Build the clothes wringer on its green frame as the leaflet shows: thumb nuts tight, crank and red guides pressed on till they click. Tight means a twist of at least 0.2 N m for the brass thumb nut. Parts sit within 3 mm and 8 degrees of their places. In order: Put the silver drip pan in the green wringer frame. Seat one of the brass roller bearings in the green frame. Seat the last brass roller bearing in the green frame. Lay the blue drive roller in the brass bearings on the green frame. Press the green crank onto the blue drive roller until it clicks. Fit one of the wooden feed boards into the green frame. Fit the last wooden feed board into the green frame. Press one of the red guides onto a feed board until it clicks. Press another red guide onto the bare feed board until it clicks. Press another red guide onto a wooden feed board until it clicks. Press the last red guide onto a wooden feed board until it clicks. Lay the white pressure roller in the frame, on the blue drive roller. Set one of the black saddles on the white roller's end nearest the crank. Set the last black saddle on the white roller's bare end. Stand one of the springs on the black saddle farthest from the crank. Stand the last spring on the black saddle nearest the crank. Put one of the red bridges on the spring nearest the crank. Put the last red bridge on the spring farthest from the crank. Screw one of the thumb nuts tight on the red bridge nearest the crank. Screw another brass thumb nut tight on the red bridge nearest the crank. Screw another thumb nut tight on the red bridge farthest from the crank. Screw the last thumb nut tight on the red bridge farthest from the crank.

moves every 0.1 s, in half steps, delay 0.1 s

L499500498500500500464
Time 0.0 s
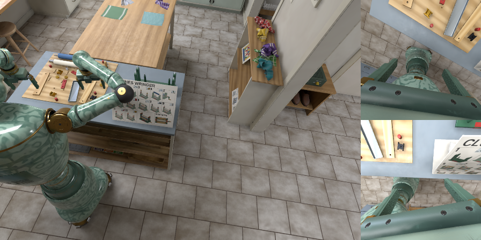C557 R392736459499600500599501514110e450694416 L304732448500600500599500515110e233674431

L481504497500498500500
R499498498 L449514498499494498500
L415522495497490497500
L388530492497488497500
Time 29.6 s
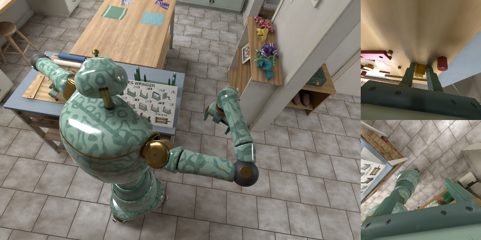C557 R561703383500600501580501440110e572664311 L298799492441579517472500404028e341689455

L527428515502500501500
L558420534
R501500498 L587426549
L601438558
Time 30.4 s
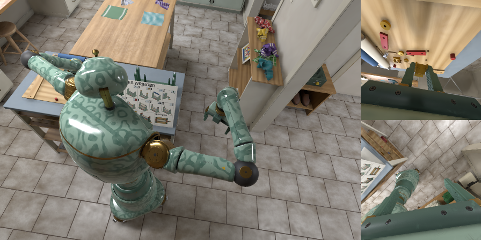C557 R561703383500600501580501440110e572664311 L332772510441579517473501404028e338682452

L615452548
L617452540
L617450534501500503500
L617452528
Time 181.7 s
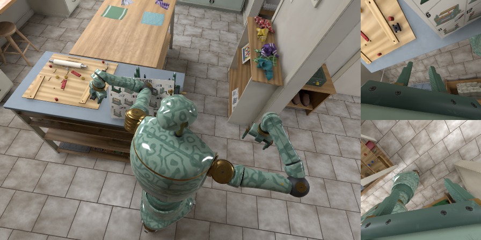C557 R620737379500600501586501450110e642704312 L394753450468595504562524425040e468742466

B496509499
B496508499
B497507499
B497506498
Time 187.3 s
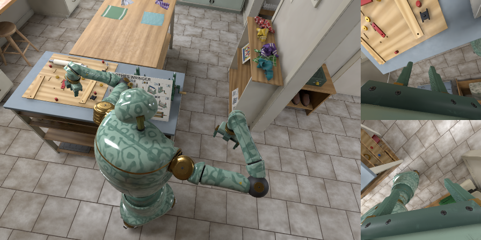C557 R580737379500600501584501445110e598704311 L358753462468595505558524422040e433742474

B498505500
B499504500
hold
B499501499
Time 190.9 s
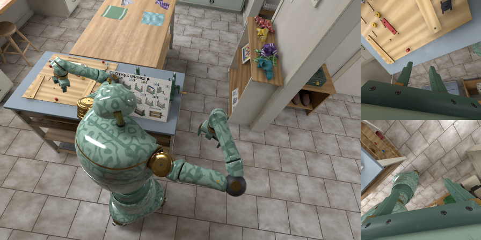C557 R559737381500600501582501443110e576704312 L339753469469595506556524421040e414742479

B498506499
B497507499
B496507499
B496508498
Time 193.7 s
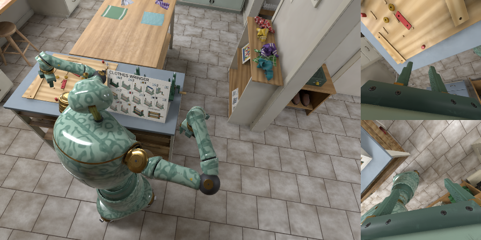C557 R531737383500600501580501440110e545704314 L314753479469595507553524419040e389742486

B482540493
B482542492
B481543492
B482543492
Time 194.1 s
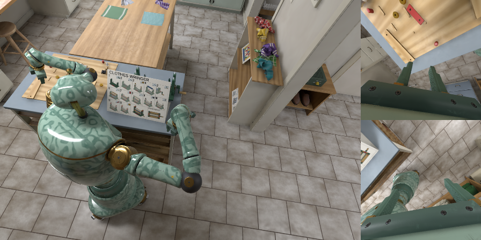C557 R512737385500600501579501438110e525704315 L299753486469595508551524417040e373742491

B483539492
B485534493
B488528495
B491522496
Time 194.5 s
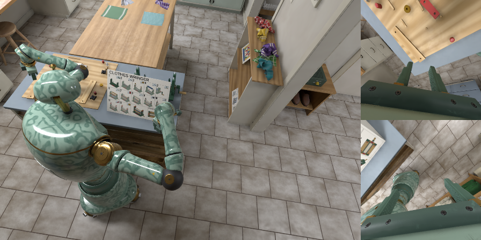C557 R498737386500600501577501437110e511704316 L286753491469595509550524416040e363742495

B494513498
hold
hold
hold
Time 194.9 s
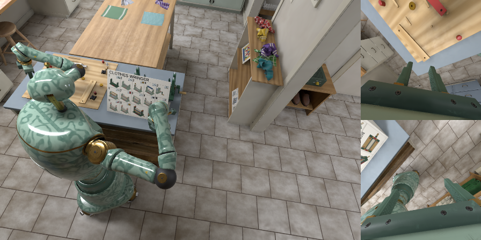C557 R494737387500600501577501436110e505704317 L282753493469595509549524416040e357742497

hold
hold
hold
hold
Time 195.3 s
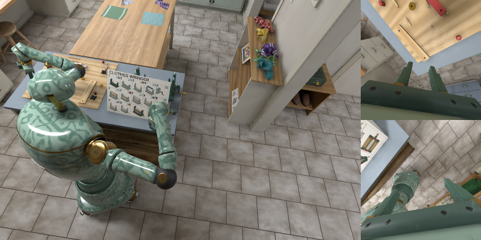C557 R494737387500600501577501436110e505704317 L282753493469595509549524416040e357742497

L495508503501492498500
L490520508500484494500
L484528512501476490500
L482532514501470488500
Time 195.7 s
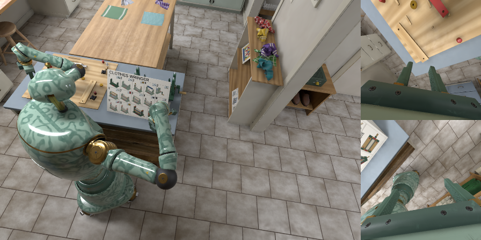C557 R494737387500600501577501436110e505704317 L281756494472596506556522420040e357742497

L482536514501468490500
L482536514501468490500
L481536516499468489500
L481536516499468489500
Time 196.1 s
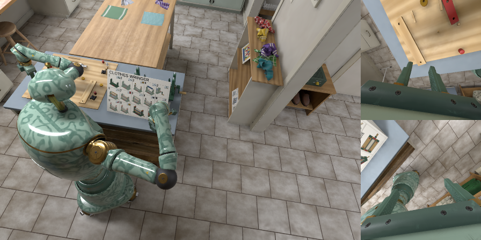C557 R494737387500600501577501436110e505704317 L277763498479598501575517436040e354741498

L482536514498468491500
L482536514498468493500
L482536514498468493500
L484536514498468493500
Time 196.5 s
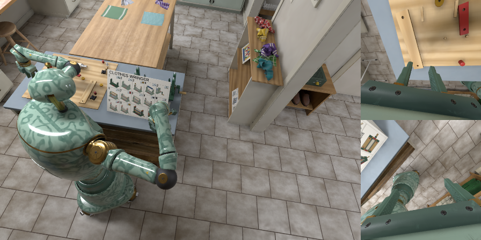C557 R494737387500600501577501436110e505704317 L274772501486599494589510456040e350740499

L484536512496468493500
L484538512496468493500
L484538512495468495500
L487538511495468495500
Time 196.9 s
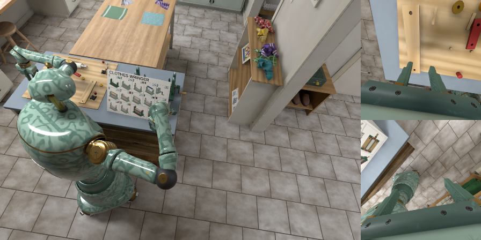C557 R494737387500600501577501436110e505704317 L270780504494599488598504478040e345738500

L490534508495472497500
L493526504495478497500
L495518503497484497500
L497512503498490499500
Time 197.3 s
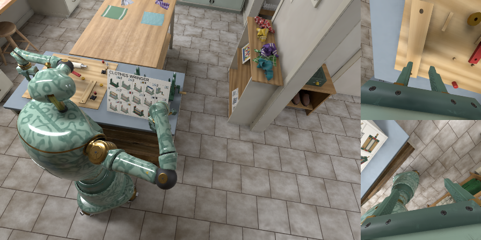C557 R494737387500600501577501436110e505704317 L268787505499599483600500497040e340737500

L499506502500496500500
hold
hold
hold
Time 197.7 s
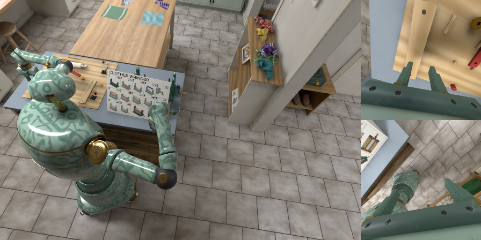C557 R494737387500600501577501436110e505704317 L268788506500599483600500500040e338737500

hold
L498500499
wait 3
L499500498e499490502
Le502464509
Le503442513
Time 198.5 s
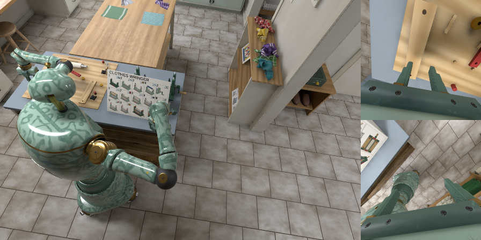C557 R494737387500600501577501436110e505704317 L268788506500599483600500500040e338734501

L501500498498500499500e499432512
Le495428509
L501500498e490426506
L501500498e485428502
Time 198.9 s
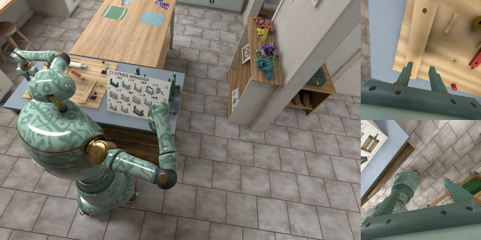C557 R494737387500600501577501436110e505704317 L268788506500599483600500501040e338723503

L502500499e478426498
Le475426493
L501500498498500499500e472428488
L501500498e469440485
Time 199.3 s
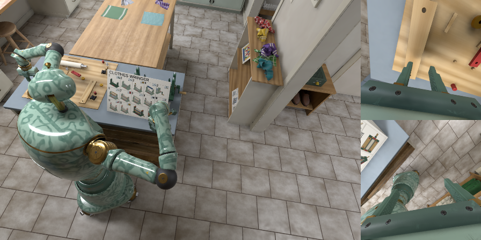C557 R494737387500600501577501436110e505705317 L268788506500599483600500501040e334707503

Le480466490
hold
L500500500
hold
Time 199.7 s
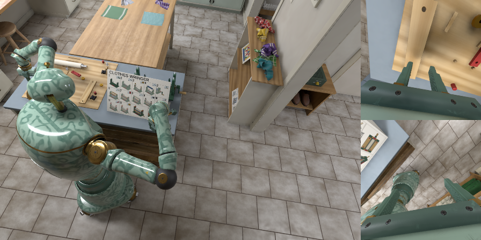C557 R494738387500600501577501436110e505704317 L268788506500598483600500501040e329699501

hold
L487498480500502500522
L475496462500504500500
L473494462502504501500
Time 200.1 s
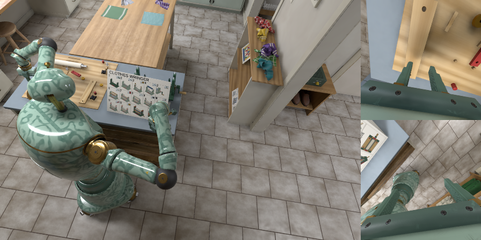C557 R494737387500600501577501436110e505704317 L267788504500598482600500500051e329699501

L482496474
L491498487
hold
hold
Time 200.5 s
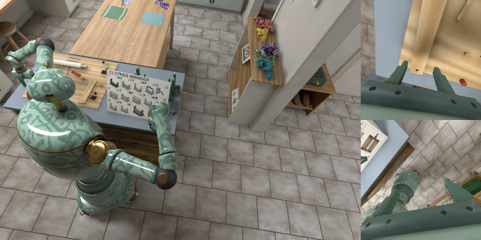C557 R494737387500600501577501436110e505704317 L263787499500599483600500498062e326699500

hold
L498506514
L495516526498500499500
L494534521
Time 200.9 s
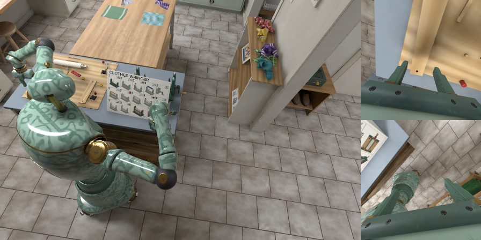C557 R494737387500600501577501436110e505704317 L262789501500598483600500498062e325700500

L497548512
L499546504
L499534502
L500522500
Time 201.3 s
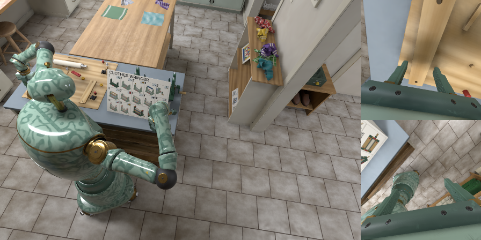C557 R494737387500600501577501436110e505704317 L262797503500598482600500498062e323705501

L498514499
hold
L500502500
hold
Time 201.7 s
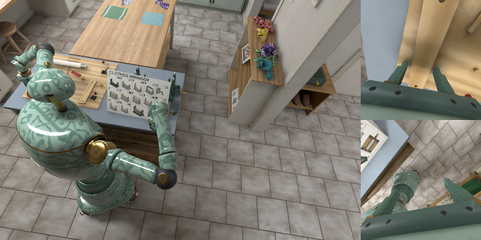C557 R494737387500600501577501436110e505704317 L262800503500598482600500499062e322708501

hold
L500498500501500498460
L500498500501500498460
L498500499500500500460
L500500500500500500490
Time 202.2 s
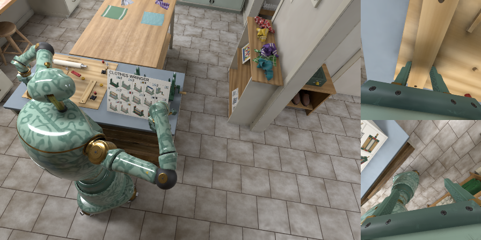C557 R494737387500600501577501436110e505704317 L262800503501598483600499498045e322707501

L500496500500500500490
L502472501500502500490
L507446504500506500500e518462501
L531430515503518497500
L556426530505534495500
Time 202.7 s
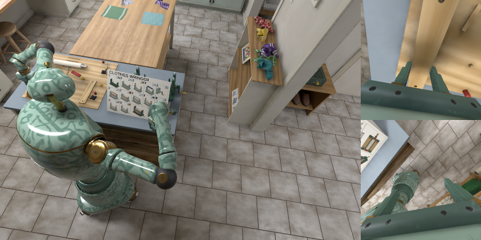C557 R494737387500600501577501436110e505704317 L263792504500599483600499495045e326701500

L570428541505542495500
L577434543503544497500
L579438544502544499500
L581442546504544501500e582456480
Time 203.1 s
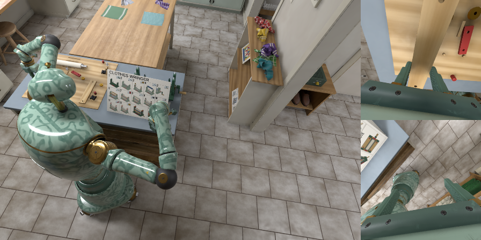C557 R494737387500600501577501436110e505704317 L276779511498599487595498469045e339692500

L580444548502544501500e575460476
L582444549502544501500e571466473
L582444549502542501500e568470471
L583446547502542501500e562472469
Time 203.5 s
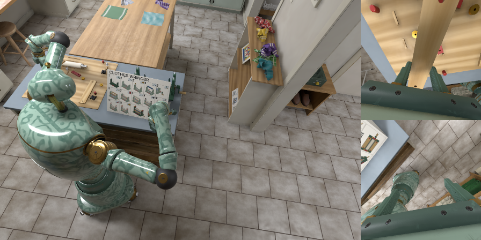C557 R494737387500600501577501436110e505705317 L296766522493599491578500437045e359682493

L582446549501544502500e558476468
L582446549501544502500
L584448549501542502500
L584450549499542502500
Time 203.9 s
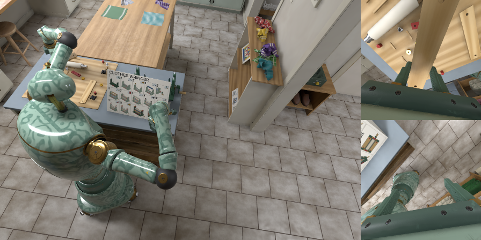C557 R494737387500600501577501436110e505704317 L314754533488599495554502416045e371678486

L584452549499544504500
L582454551499542504500
L573464544497536503500e513496489
L559480534495530503500
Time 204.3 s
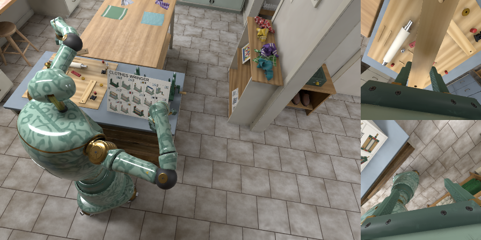C557 R494737387500600501577501436110e505704317 L332744543483599498525502403045e377677483

L543492526498522501500
L529500516498514499500
L512502507
L502500501500502500500
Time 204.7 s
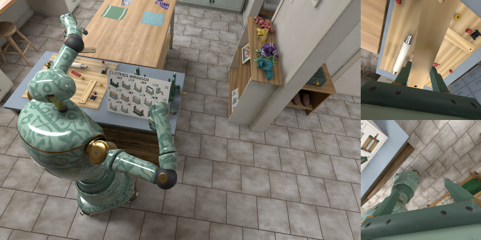C557 R494737387500600501577501436110e505705317 L340743548482598498511500401045e378678483

hold
hold
hold
L500500500 B501498499
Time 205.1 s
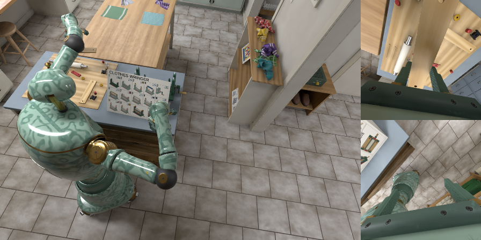C557 R494737387500600501577501436110e505705317 L341743548482598498510500401045e378679483

B504494498
B508490496
B511485494
B513481492
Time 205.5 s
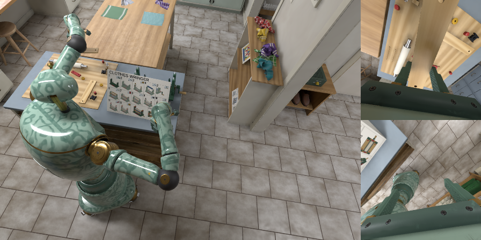C557 R498737386500600501577501436110e507705316 L346743548482598498510500400045e382679483

B516477491
B519473489
B521470488
B523467487
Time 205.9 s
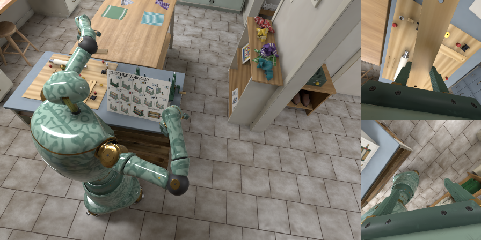C557 R510737381500600501575501433110e517705312 L364743547482598499507500400045e396679481

B524464486
B526462485
B527461484
B528460484
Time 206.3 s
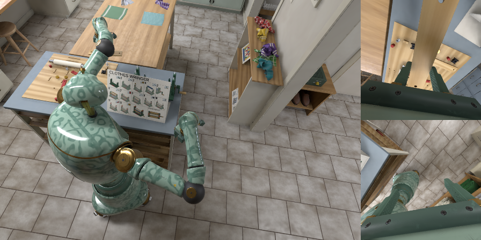C557 R529737373500600501572501430110e532705304 L390743546482598499503500400045e418679479

B528459484
B528458483
B528459483
B528461484
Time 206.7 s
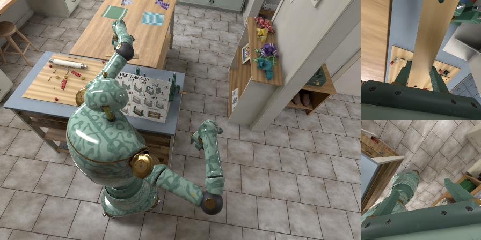C557 R553738362500600501568501426110e554705292 L423743542481598500497500400045e451679473

B527462485
B525463486
B523466487
B522469488
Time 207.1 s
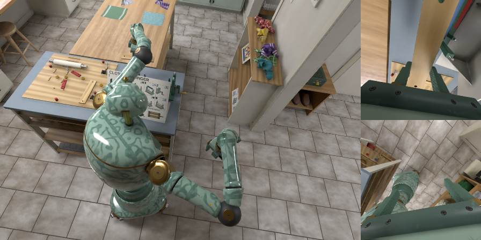C557 R571738353500600501565501424110e569705282 L449743538481598501493500400045e474679468

B520472489
B517476490
B514480491
B511483493
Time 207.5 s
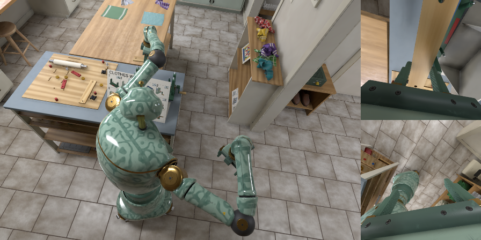C557 R582738347500600501563501422110e577705277 L465743535481598502490500400045e486679464

B508488495
B505493497
B503497499
hold
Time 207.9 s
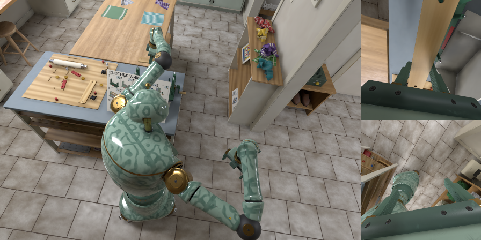C557 R587738343500600501561501421110e582705273 L473743533481598502489500401045e494679462

hold
hold
L506518494
L514536493500502500500
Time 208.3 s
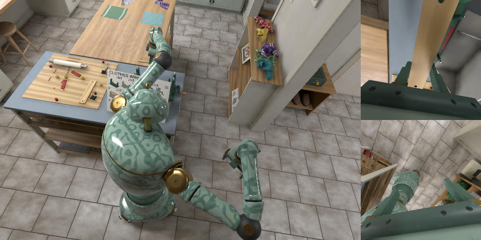C557 R587737344500600501562501421110e583705273 L473743534482598502489500401045e495679462

L512538495
L506524496
L500510498
hold
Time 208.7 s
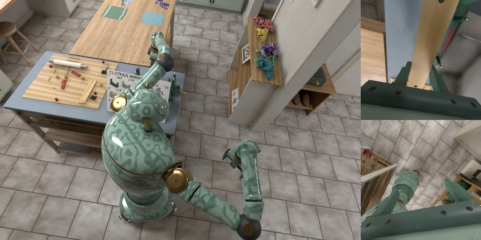C557 R587737344500600501562501421110e583705273 L475750533482598502488500401045e498682462

L500500500
hold
hold
hold
L502514504500502498500
